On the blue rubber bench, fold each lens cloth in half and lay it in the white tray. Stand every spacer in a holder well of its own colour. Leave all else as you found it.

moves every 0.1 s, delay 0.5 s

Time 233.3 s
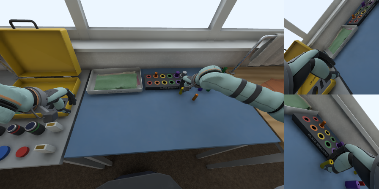C553 R559613346500600500486500599014t513525605i518551606m503552605e619565274 L437587298500600500497500400020t513477605i518445605m503444605e373565242 E492538

Rm500498499
Ri499493498
hold
hold
R500493499
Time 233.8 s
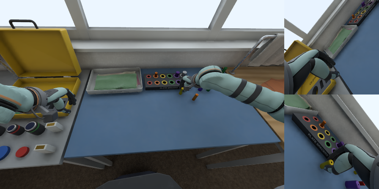C553 R559614346500600500486500599012t513526604i518551606m503550605e619565274 L437587298500600500497500400020t513477605i518445605m503444605e373565241 E492538

R500487499
R500481499
R498476500
R494476506
R488479514
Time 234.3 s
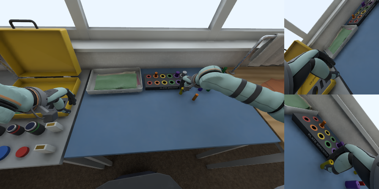C553 R559613346500600500486500599012t513526605i518550606m503550605e619565274 L437587298500600500497500400020t513477605i518445605m503444605e373565241 E492538

R483487521
R480495524
R479498525t501509498
R478498525t501510497i500492497
R478498525t501511497m501497499
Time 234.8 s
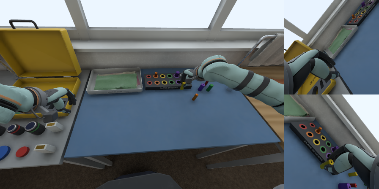C553 R556602350500600500486500599012t513526605i518550606m503550605e617561278 L437587298500600500497500400020t513477605i518445605m503444605e372565242 E492538

R479498525i500491497
R481499524t501511497
R483500521
R486503516
R490506512
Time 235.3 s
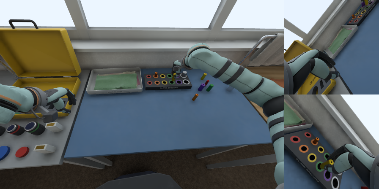C553 R545601364500600499486501599012t512526605i518550606m503550605e603565290 L437587298500600500497500400020t513477605i518445605m503444605e373565241 E492538

R495508506
R498507501
R500504500
hold
Rt503511497m500497498
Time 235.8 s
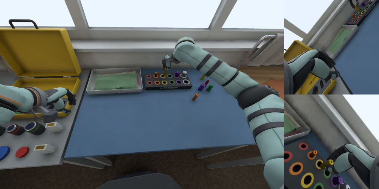C553 R536603375500600499486501599011t512526605i519550606m504550605e590567297 L437587298500600500497500400020t513477605i518445605m503444605e373565241 E492538

hold
hold
R500499499
R500500499
R500502499
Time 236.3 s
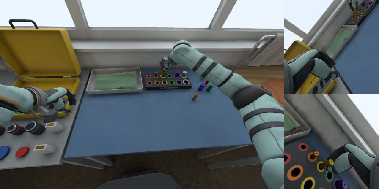C553 R535605375500600500486500599011t512526605i519550606m504550605e589568297 L437587298500600500497500400020t513477605i518445605m503444605e373565241 E492538

R500504499
R500506499
R500507499
R500506498
R500504498
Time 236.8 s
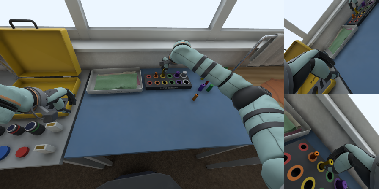C553 R535606376500600500486500599011t513526605i519550606m504550605e589569297 L437587298500600500497500400020t513477605i518445605m503444605e373565241 E492538

R500502499
R501501499
R501500499
hold
hold
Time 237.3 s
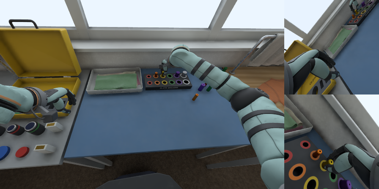C553 R535610375500600500486500599011t513526605i519550606m504550605e589571297 L437587298500600500497500400020t513477605i518445605m503444605e373565241 E492538

Rt502509498i499493498m500498500
Rt501503499i499498499m500499500
Rt500499500i500501500m500501500
Rt500499500i500501500
Rt500498500i500502500m500502500
Rt500498500i500502500m500503500
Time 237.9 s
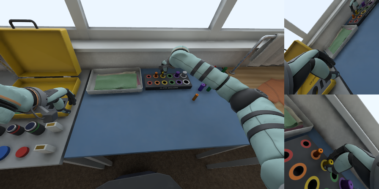C553 R535611375500600500486500599011t513526605i519550606m504550605e589571297 L437587298500600500497500400020t513477605i518445605m503444605e373565241 E492538

Rt500494500i500507500m500506500
Rt500494500i500508500m500508500
hold
Rt500498499
hold
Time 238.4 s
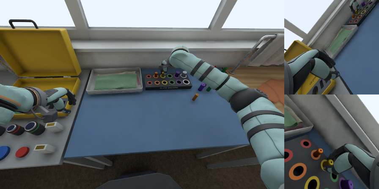C553 R535611375500600500486500599016t513524605i518552606m504552605e589571297 L437587298500600500497500400020t513477605i518445605m503444605e373565241 E492538

Ri499500500
hold
hold
R500490499
R501481499
R505474498501500500500
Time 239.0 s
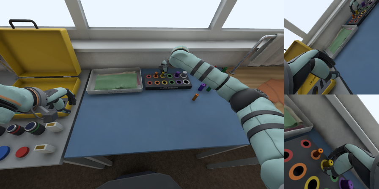C553 R535611375500600500486500599030t513518604i518560606m504560605e589571297 L437587298500600500497500400020t513477605i518445605m503444605e373565241 E492538

R511472496
R521481494502500500500
R529491493503500501500
R527496494503500501500
R520498496
R510498497
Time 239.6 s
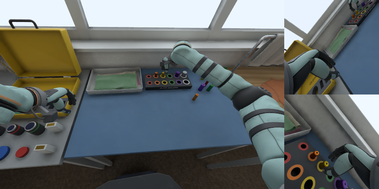C553 R537603375500600501486499599030t513518604i518560606m504560605e592567297 L437587298500600500497500400020t513477605i518445605m503444605e373565241 E492538

hold
hold
hold
R500499499501500500500 B500499500
B501492500
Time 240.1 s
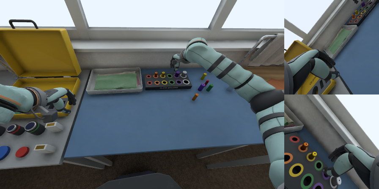C553 R549600373499600505486495599030t513518604i517560606m504560605e601566291 L437587298500600500497500400020t513477605i518445605m503444605e372565241 E492538

B503478500
B506463500
B508452500
B508447500
B508447500
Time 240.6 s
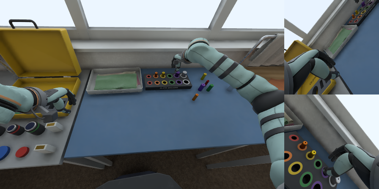C553 R549599373499600505486495599030t513518604i517560606m504560605e602566291 L437587298500600500497500400020t513477605i518445605m503444605e374565242 E492538

B507453500
B505464501
B503479500
hold
hold
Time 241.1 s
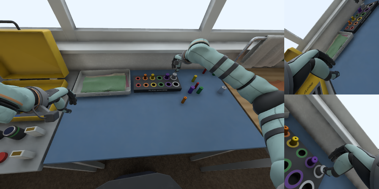C553 R549600373499600505486495599030t513518604i517560606m504560605e603566292 L437587298500600500497500400020t513477605i518445605m503444605e375565242 E492538

hold
R501498499
hold
hold
hold
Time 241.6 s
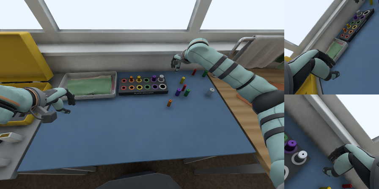C553 R548600373499600505486495599030t513518604i517560606m504560605e600566291 L436587298500600500497500400020t513477605i518445605m503444605e371565240 E492538

hold
R504498500501500500500i500497499m500499500
R512499502t500501500m499500500
R519501503502500500500t500505500i500495499m500498500
R524502504503500500500t500500501i500501500m500501500
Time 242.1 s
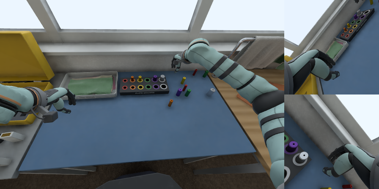C553 R549600373499600505486495599030t513518604i517560606m504560605e601566291 L437587298500600500497500400020t513477605i518445605m503444605e372565241 E492538

R530502506504500501500t500503500i500499500m500499500
R534502507504500501500t500500501i500501500m500499500
R535502508504500500500t500503500i500499500
R535501508504500500500t500507499i500496500m500498500
R536502508504501500500t499500500i500501500m500499500
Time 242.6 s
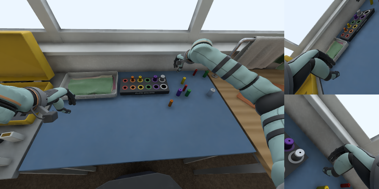C553 R555600375499600508486492599025t513520604i517556605m503559605e605566289 L437587298500600500497500400020t513477605i518445605m503444605e373565241 E492538

R535503508504501500500
R532503510t500497500
R528505512t500498500
R522508512500500500500
R516511510
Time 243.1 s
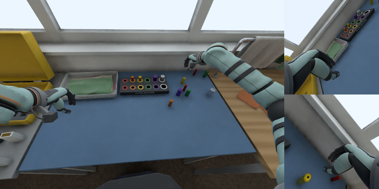C553 R574602380498599515486485598020t513524604i517555605m503558605e611566283 L437587298500600500497500400020t513477605i518445605m503444605e373565241 E492538

R508513505
R502514501
R500512499
R500508498
R499503498
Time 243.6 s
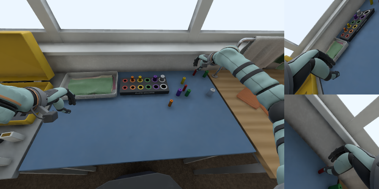C553 R589606386497599517486483598024t513521604i518558605m503557605e609568284 L437587298500600500497500400020t513477605i518445605m503444605e372565241 E492538

hold
hold
R500498499
hold
Rt500503500i500499500m500498500
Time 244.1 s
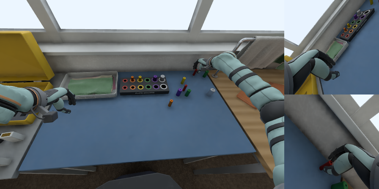C553 R591613388498598517486483598024t513521604i518558605m503557605e607571285 L437587298500600500497500400020t513477605i518445605m503444605e372565241 E492538

R500498499t500505500i500497500m500496500
R501498499m500496500
Rt500504500i500497500m500495500
Rt500504500i500497500m500495500
Rt500504500i500497500m500495500
Rt500504500i500496500m500495500
Rt500504500m500495500
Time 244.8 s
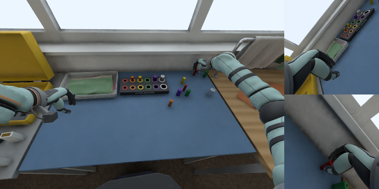C553 R591613388498598517486483598018t513525604i517556605m503554605e607571285 L437587298500600500497500400020t513477605i518445605m503444605e372565241 E492538

Rt500499500i500496500m500501500
Rt500503499i500499500m500499499
Rt501508498i500497499m500498499
Rt501509497i500498499
Rt500507498
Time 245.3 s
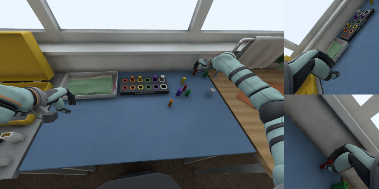C553 R591613388498598517486483598009t513528605i518552605m503548606e607571285 L437587298500600500497500400020t513477605i518445605m503444605e372565241 E492538

Ri500497499
Rt500505499i500496499
hold
hold
R500493498
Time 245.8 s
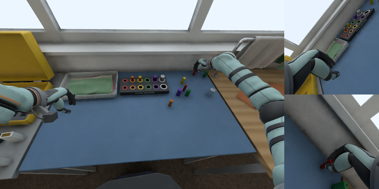C553 R591613388498598517486483598008t513530604i518552605m503548606e607571285 L437587298500600500497500400020t513477605i518445605m503444605e372565241 E492538

R500488497
R499483496
R499479494
R499476491
R497474488
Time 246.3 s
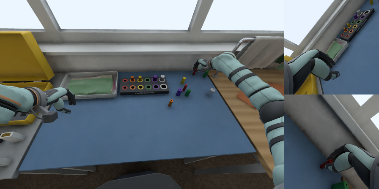C553 R591613387498598517486483598008t513530605i518552605m503548606e607570284 L437587298500600500497500400020t513477605i518445605m503444605e372565241 E492538

R490474487
R482477487
R470486489
R460495491t500507498i499496499m500497499
R454498491i499495498
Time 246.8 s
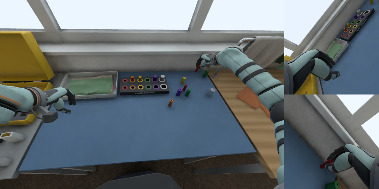C553 R590602384498598517486482598008t513530605i518552605m503548606e612565282 L437587298500600500497500400020t513477605i518445605m503444605e372565241 E492538

R451498491t500508497
R451498491
R451498491
R451498491
R451498491e477504517
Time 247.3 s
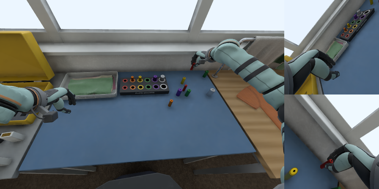C553 R572596378498598517487482598007t513530605i518552605m503548605e612564283 L437587298500600500497500400020t513477605i518445605m503444605e372565241 E492538

R451498491
R452498491
R452498491
R451499490
R451498491t500506498i500496499
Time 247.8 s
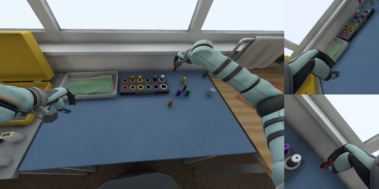C553 R545596374498598517487482598007t513530604i517551605m503548605e601567290 L437587298500600500497500400020t513477605i518445605m503444605e373565241 E492538

R452498491t500507498i500495499m501497498
R453499491t500506498i500496499
R453498491
R454498491t500507498
R456498491t500508498i500495499
